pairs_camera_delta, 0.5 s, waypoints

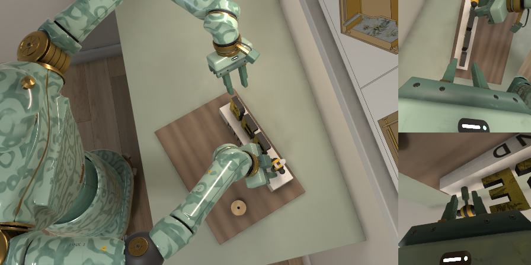R 202 102 1033, 61 14 78, -21 -92 33, 33. L 103 -126 984, 24 66 71, -86 48 -16, 34. Base. Camera 1090, -2 -33 -94

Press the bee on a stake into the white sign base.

R: position x=-47 y=-22 z=-88 rotation rx=+0.0 ry=+0.1 rz=+0.4 | L: position x=+0 y=+0 z=+0 | base forward=+0 left=+0 turn_left=+0.0
